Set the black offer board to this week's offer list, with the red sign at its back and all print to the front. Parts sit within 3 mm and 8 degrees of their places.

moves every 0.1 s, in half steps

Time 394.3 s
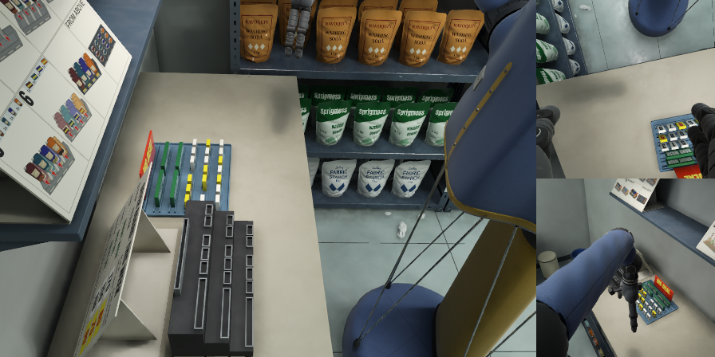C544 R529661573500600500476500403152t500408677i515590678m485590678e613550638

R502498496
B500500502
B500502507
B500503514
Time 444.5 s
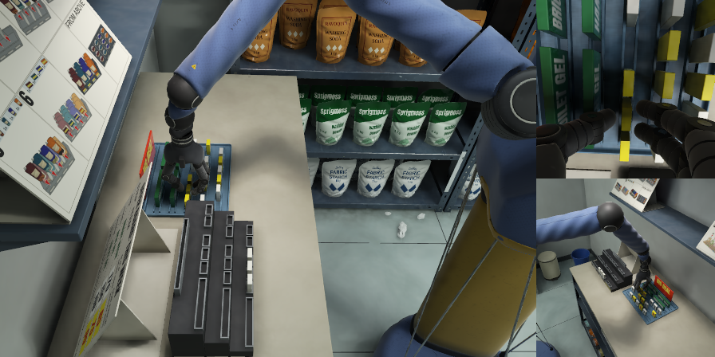C544 R448743490500600500600500501022t500477676i515522678m485522678e525577514

hold
hold
Rt500504500i500495500m500494499
hold
Rt500504500i500495500m500494500
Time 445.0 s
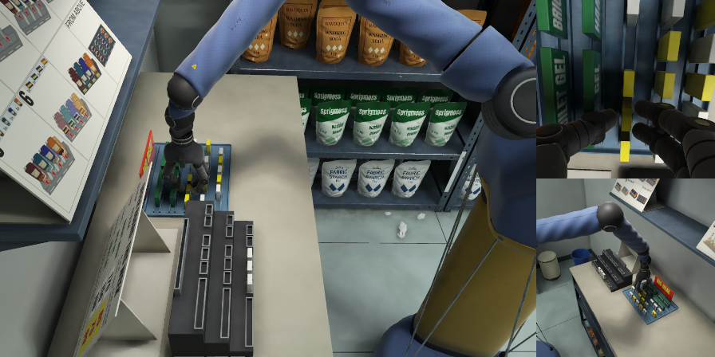C544 R448743490500600500600500501016t500480676i515518678m485518678e525577514

Rt500504500i500495500m500495500
Rt500504500i500495500m500496500
Rt500504500i500495500m500495500
Rt500501499i500499499m500499499
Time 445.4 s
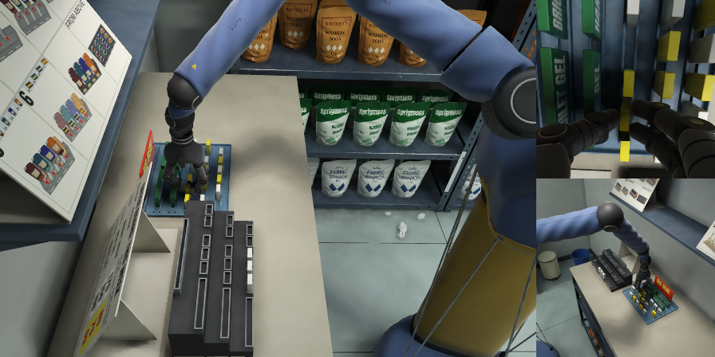C544 R448743490500600500600500501009t500483677i515514679m485514679e525577514

Rt500504498i500497498m500497498
Rt500507497i500495498m500495498
Ri500495498m500494498
R502486499i500495498
R503464498t500507498e504496502
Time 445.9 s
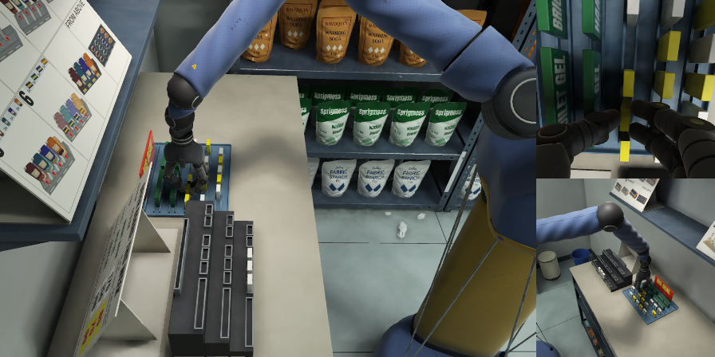C544 R448742490500600500600500501008t500483676i515514678m485514678e525577514

R509440496500500503500e518478511
R523424490498500504500e532464519
R544420482498502507500e542456526
R564426469496502508500e552454533
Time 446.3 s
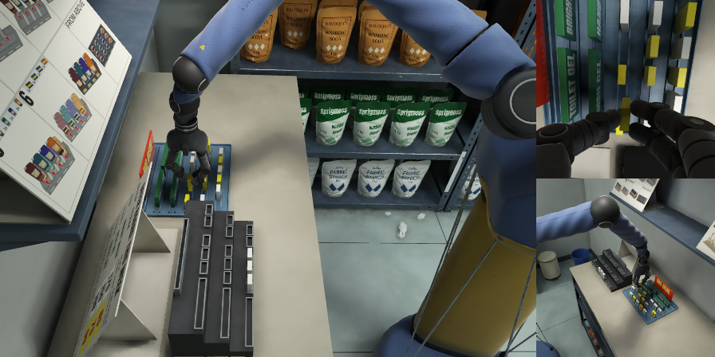C544 R452728488496600500600504501008t500484676i515514678m485514678e534567519

R583442460496500508500e555460536
R592458453494500509500
R598470451493500510500
R597480449493500510500
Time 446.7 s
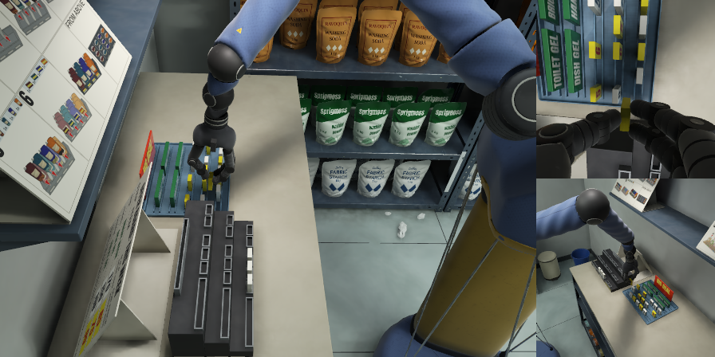C544 R470719479489599497599512500008t500484676i515514678m485514678e548558527

R598486444493500510500e541492531
R595492436493500510500e530502527
R585500431494500509500e513510518
R572510423494500509500
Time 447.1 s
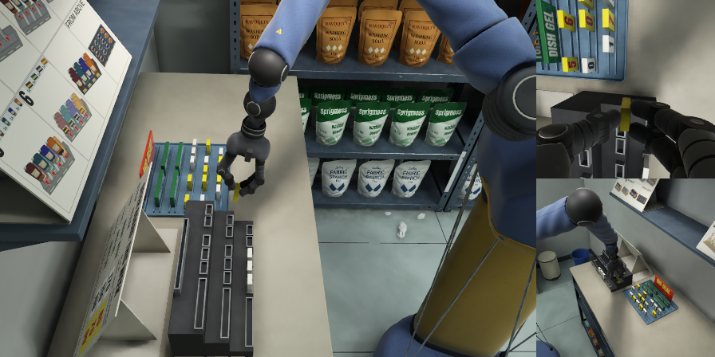C544 R489717466480598493598520499008t500484676i515514678m485514678e556556533

R556522418495500506500
R538534414495500506500
R525540421
R516540435
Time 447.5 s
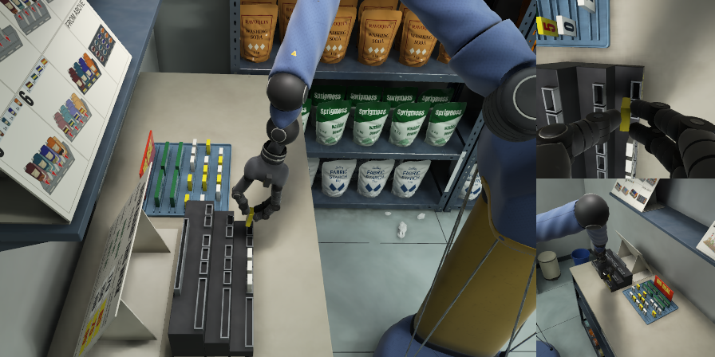C544 R497724449475596490597525499008t500484676i515514678m485514678e547563529

R512536456498500501500
R509530478
R505520494e482526496
hold
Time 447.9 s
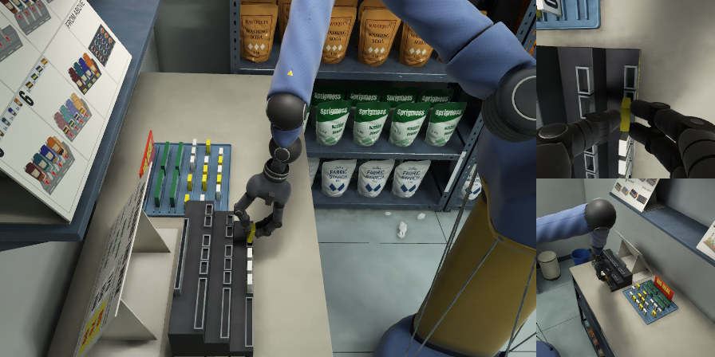C544 R499731443475596489597525498008t500484676i515514678m485514678e540569526

hold
hold
hold
R500508500501500504500
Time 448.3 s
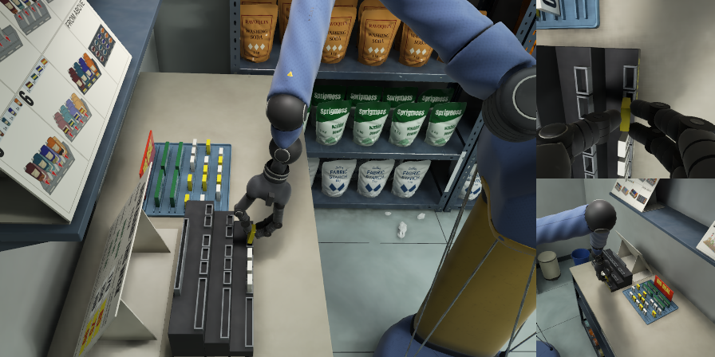C544 R499731443475596489597525499008t500484676i515514678m485514678e539569526

R501514502500498507500
R506512501502498506500
R508504504
R508500504500500500500
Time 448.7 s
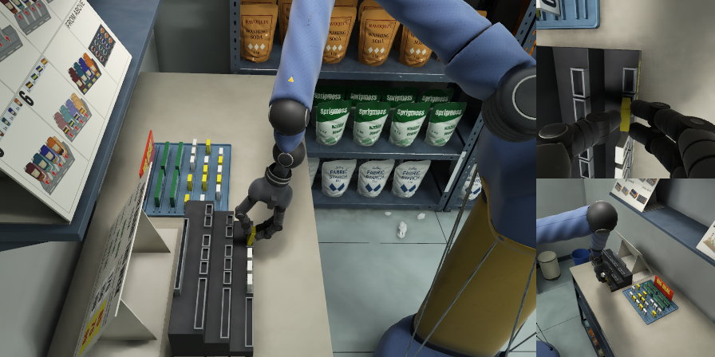C544 R499734444472595490596528500008t500484676i515514678m485514678e538571526

R506498505500500497500
R500498503503498490500
R493502498506498481500
R487504492509498476500
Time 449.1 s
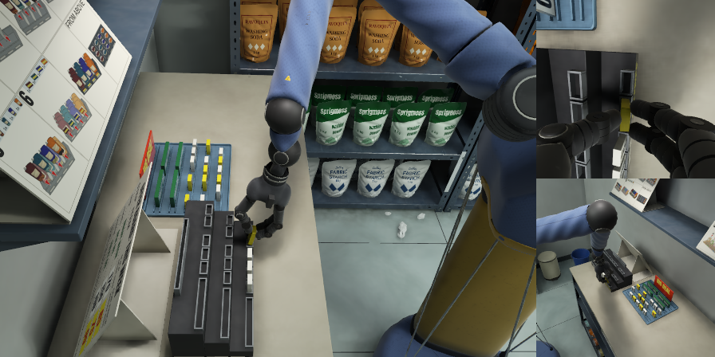C544 R499734444478597491598522501008t500484676i515514678m485514678e537570524

R486506491512500476500
R488506491512500479500
R492506493510500483500
hold
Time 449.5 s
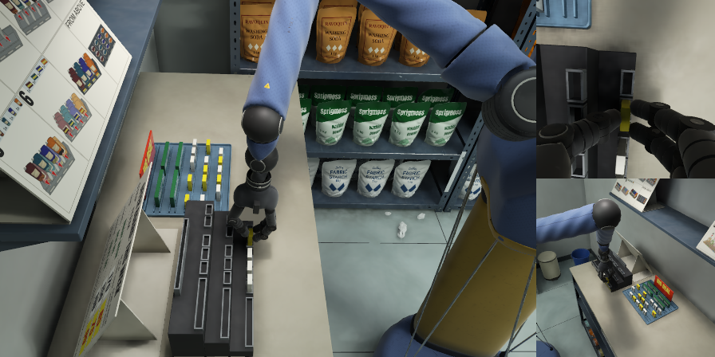C544 R496736443494600498600506502008t500484676i515514678m485514678e530573517

R502498499
hold
hold
Rt500503499i500498500m500497499
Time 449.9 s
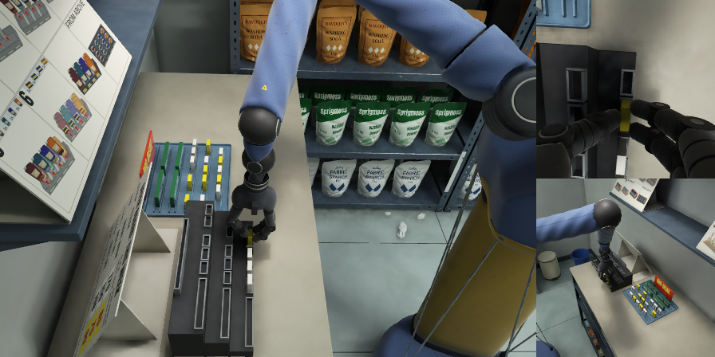C544 R496736443495600499600505502008t500484676i515514678m485514678e529573517

Rt500499500i500499500m500499500
Rt500498500i500501500m500502500
Rt500498500i500503500m500503500
Rt500497500i500504500m500504500
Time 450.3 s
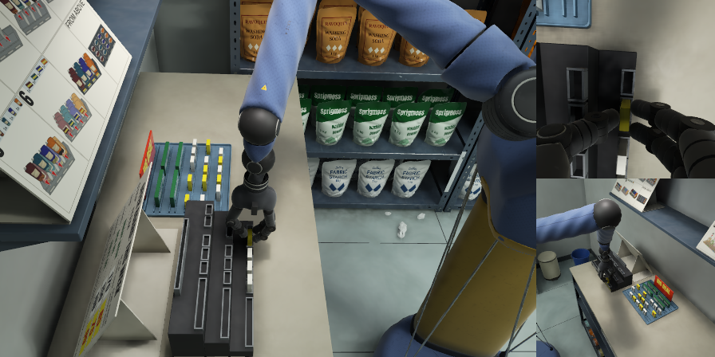C544 R496736443495600499600505502012t500481677i515515678m485516678e529573517

Rt500495500i500506500m500506500
Rt500496500
hold
hold
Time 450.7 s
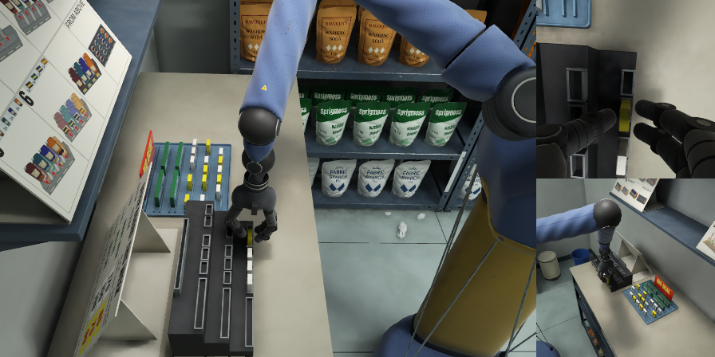C544 R496736443495600499600505502022t500477677i515521678m485521678e529573517

hold
R502488499
R503470500
R499456508e520486517
R494452522
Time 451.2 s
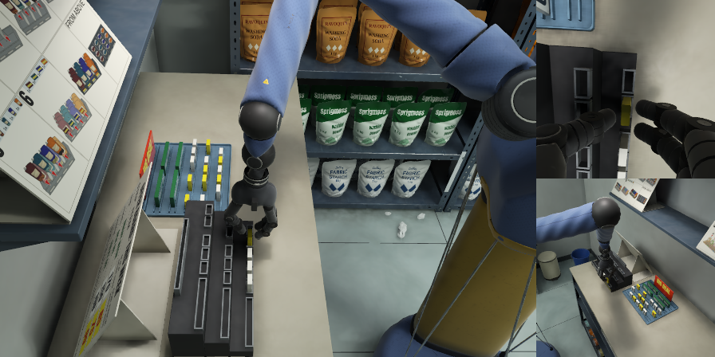C544 R496732444495600499600505502022t500477677i515521678m485522678e532571519

R485462546502500499500
R476476571
R467488590
R463496598499500498500
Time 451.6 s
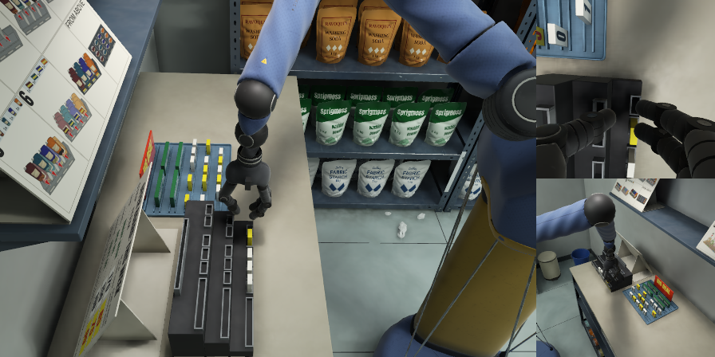C544 R491726457495600499600505502022t500477677i515521678m485522678e540564523

R463500600e526492521
R463502600502500499500e520498520
R466502598502502499500
R465502599502502499500
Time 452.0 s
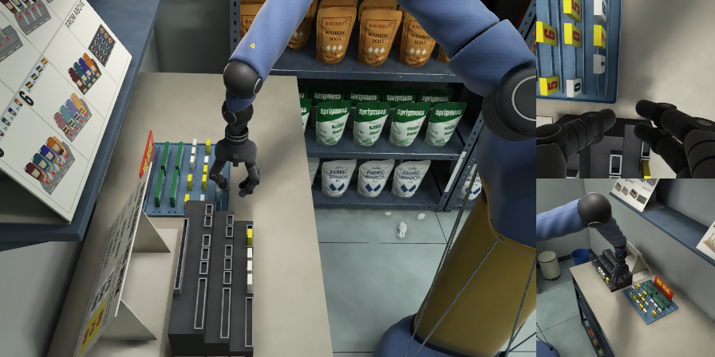C544 R483727478497600499600503502022t500477677i515521678m485522678e546561528

R463502598
R463504598502500499500
R463502600e498514507
R463502600e495518506
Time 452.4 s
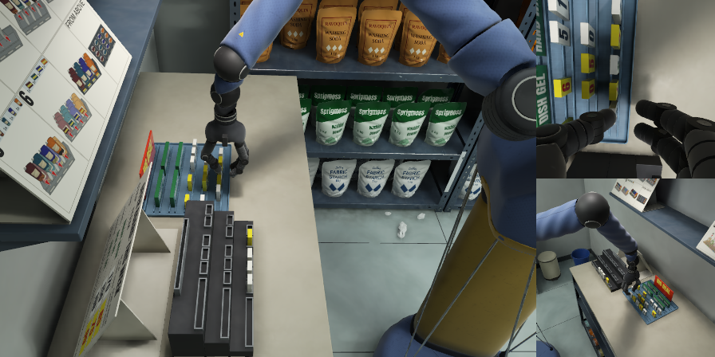C544 R476728500498600499600502502022t500477677i515521678m485522678e548561529

R463502600503502500500e492516503
R462502599e484522499
R462502596502500499500e482526499
R463502598
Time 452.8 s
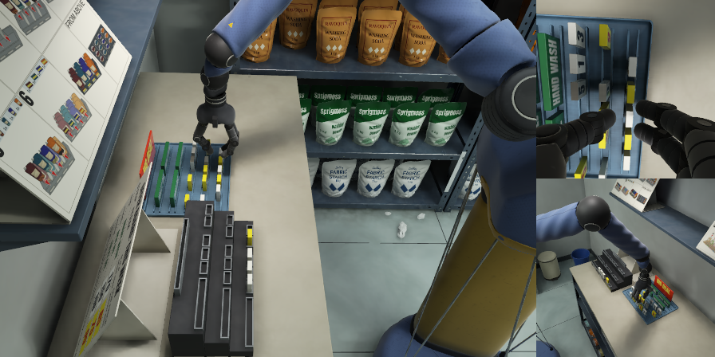C544 R468730521499600500600501501022t500477677i515521678m485522678e548563531

R465502594
R468502584
R475504566
R481510554503502500500
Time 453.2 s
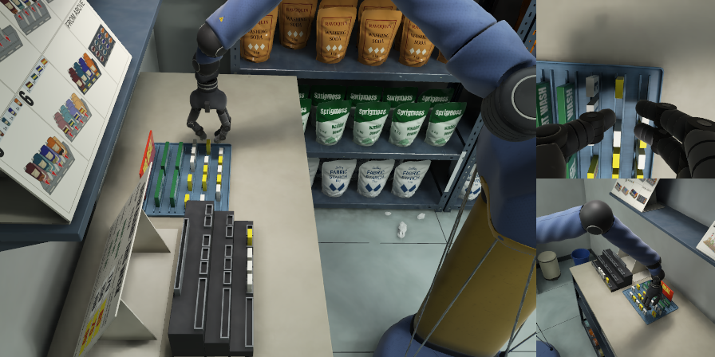C544 R461731539500600500600500501022t500477677i515521678m485522678e545567531

R488518534
R494524512
R501518502
hold
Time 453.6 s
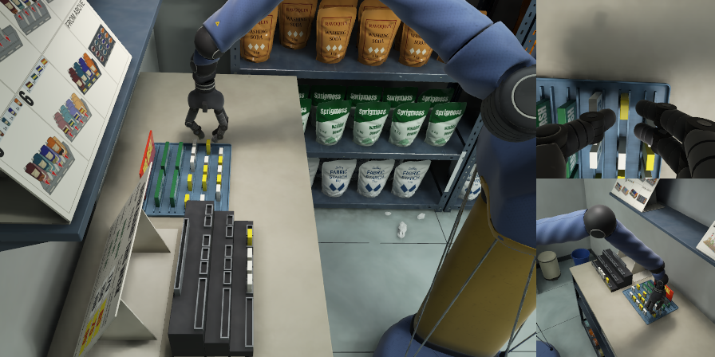C544 R459736544500600500600500501022t500477677i515521678m485522678e543571530

R503498498
hold
hold
hold
hold
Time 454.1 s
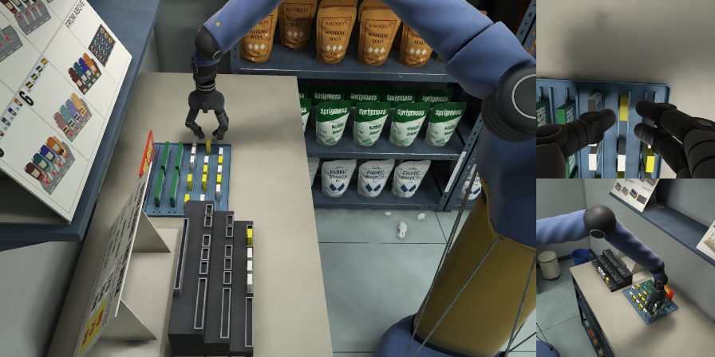C544 R459736544500600501600500500022t500477677i515521678m485522678e543571530

R501498494
hold
hold
hold
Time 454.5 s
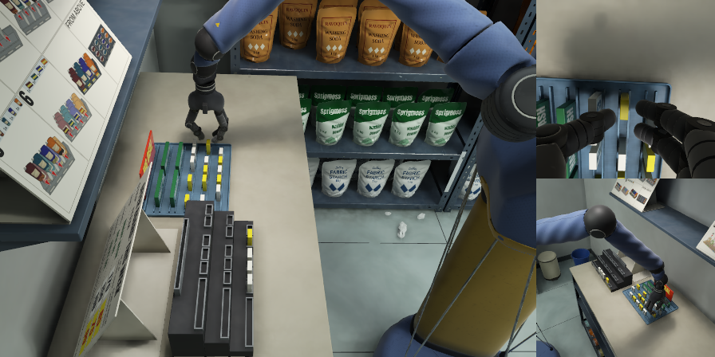C544 R459736544500600501600500500022t500477677i515521678m485522678e542571530

R499514498500498500500e487530502
R497532500e478544501
R497534500500498500500
R497520500
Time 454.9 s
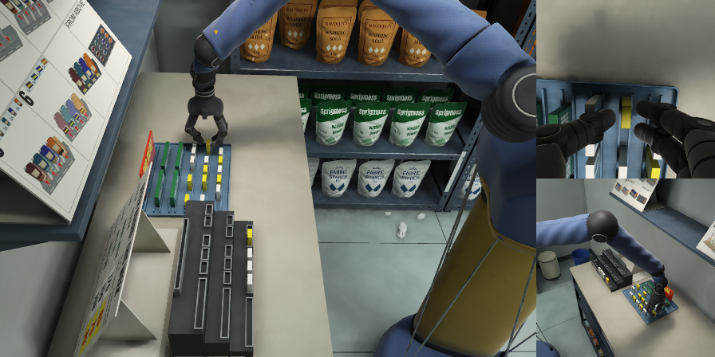C544 R458742544500600500600500502022t500477677i515521678m485522678e541576531

R502506499
hold
hold
hold
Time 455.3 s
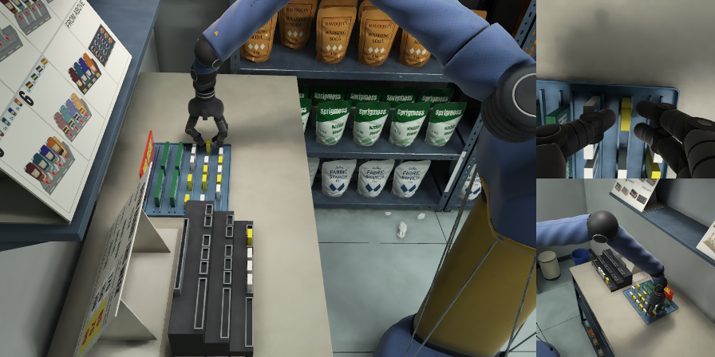C544 R458742544500600501600500502022t500477677i515521678m485522678e540577531

R500498497t500504500i500496500m500495500
Rt500505500i500495500
Rt500505500i500495500m500495500
Rt500505500i500495500m500494500
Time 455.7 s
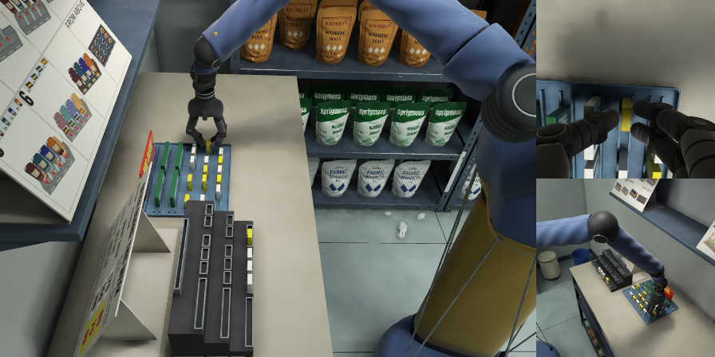C544 R458743544500600501600500502012t500482677i515516678m485517678e540577531

Rt500505500i500495500m500495500
Rt500502500i500495500m500494500
Rt500502499i500499499m500498499
Rt500505497i500497498m500496498
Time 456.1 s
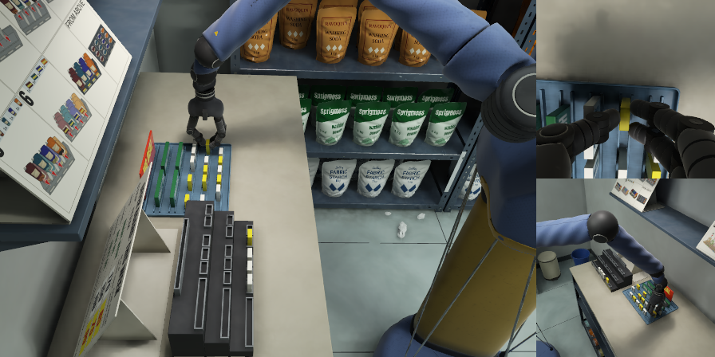C544 R458743544500600501600500502009t500483677i515515678m485514679e540577531

Rt500509496i500495497m500495497
hold
R500494497m500494497
R502476496
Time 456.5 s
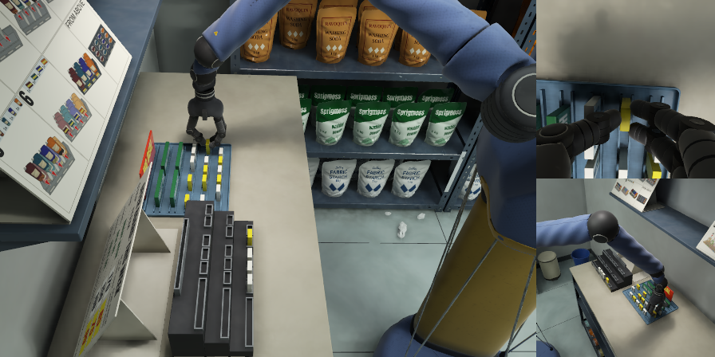C544 R458742544500600501600500502008t500484676i515514678m485514678e540577531

R505456494
R513442480500500503500m500494498
R520440460498500504500
R531446434496500505500
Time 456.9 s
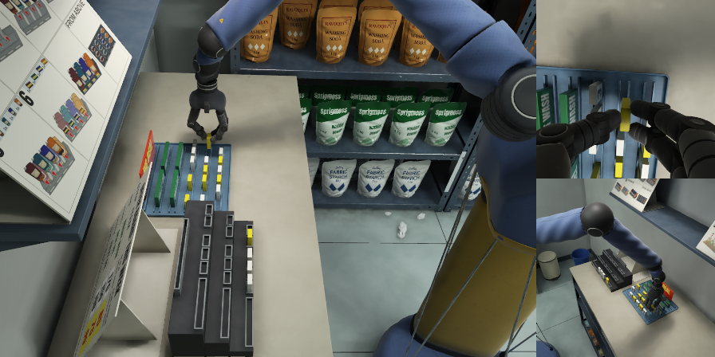C544 R461731539497600500600503502008t500484676i515514678m485514678e545568531

R539452416496502505500
R543460405496502505500e532474513
R544466402496500508500
R545472401496500508500
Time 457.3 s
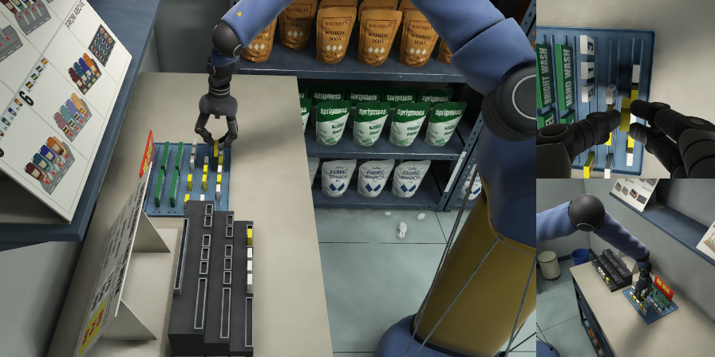C544 R469724519492600498600508501008t500484676i515514678m485514678e555560534

R548474401495500506500
R549476398493500508500
R547482399494500509500
R547488397494500509500e510506510
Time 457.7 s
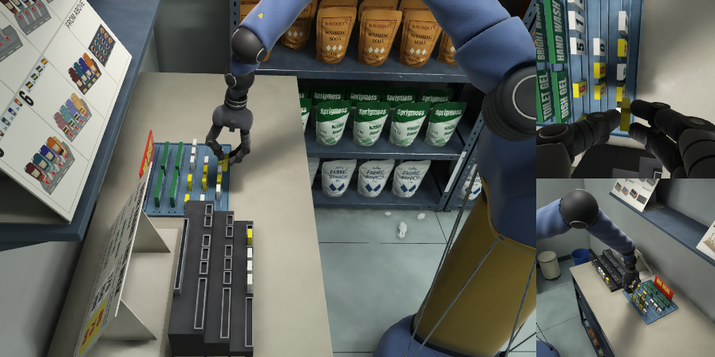C544 R478720498485599495599515501008t500484676i515514678m485514678e561555536

R546492395493500508500e503512510
R546498398495500506500e492516506
R549502398496500508500
R549508398496500508500
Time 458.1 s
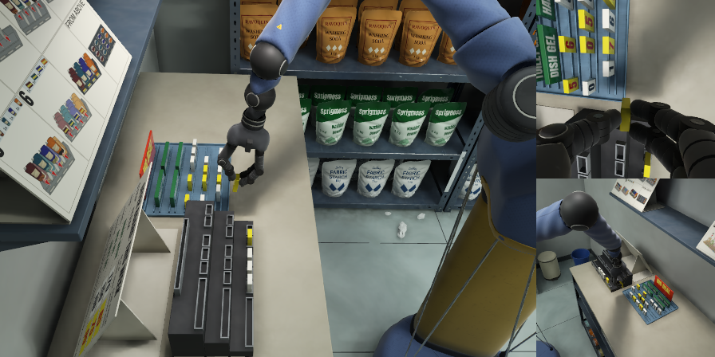C544 R488720477479597492598521500008t500484676i515514678m485514678e561556537

R547510399495500506500
R545514403496500505500
R541518409496500505500e452534483
R533530430e450540483
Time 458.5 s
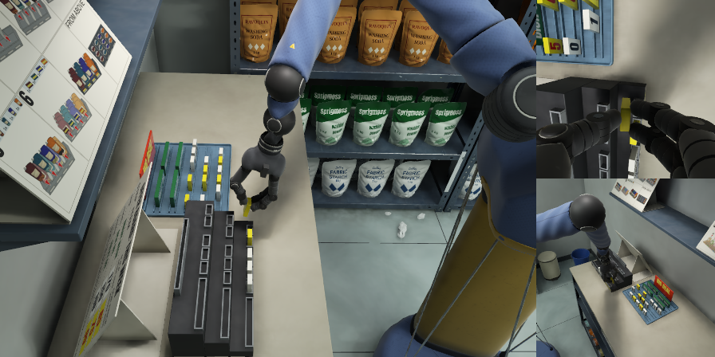C544 R496724458475596490597525499008t500484676i515514678m485514678e554560534

R523536450e451542485
R512536473e460536487
R506530488e472526489
R503516498e485518496
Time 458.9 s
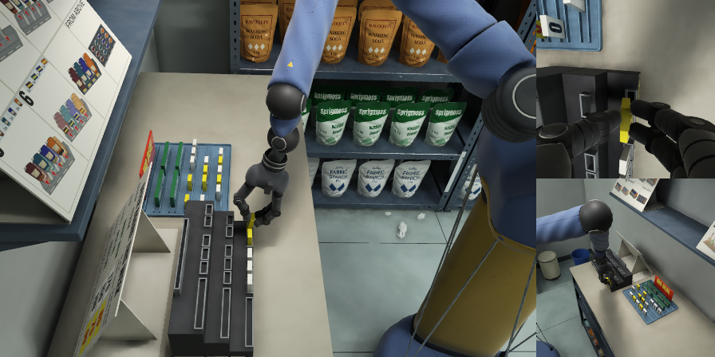C544 R498731453475596490597525499008t500484676i515514678m485514678e546567531

R503502500
hold
hold
hold
hold
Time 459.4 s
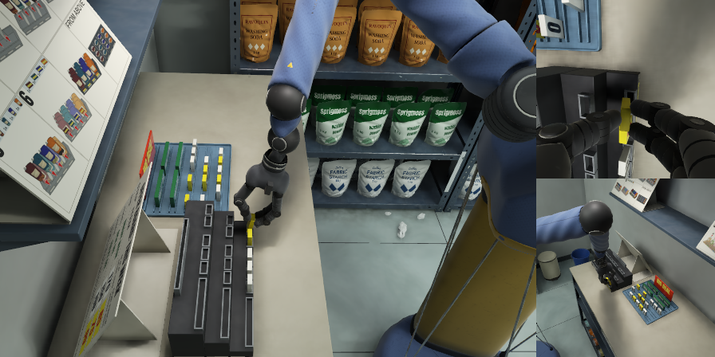C544 R498731453475596490597525499008t500484676i515514678m485514678e546567531

R501498502
hold
hold
hold
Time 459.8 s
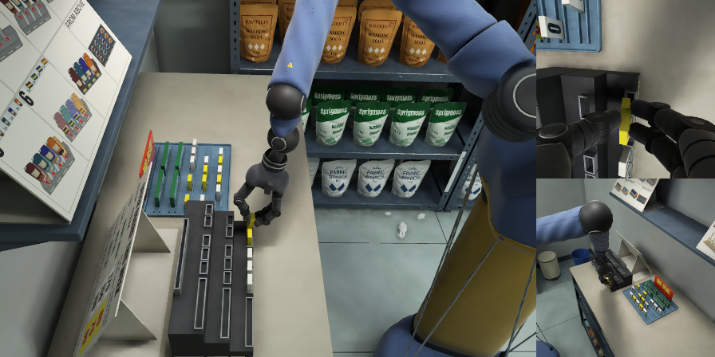C544 R498731453475596490597525499008t500484676i515514678m485514678e546567532

R504506499500502503500
R506512501501502504500
R507510502
R507504502
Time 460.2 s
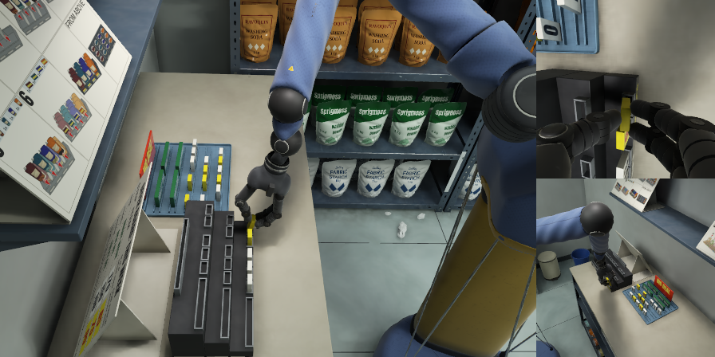C544 R499734454473596490596527498008t500484676i515514678m485514678e545569531

R508500504
R508500504500500497500
R501500502504498489500
R492502496508498481500
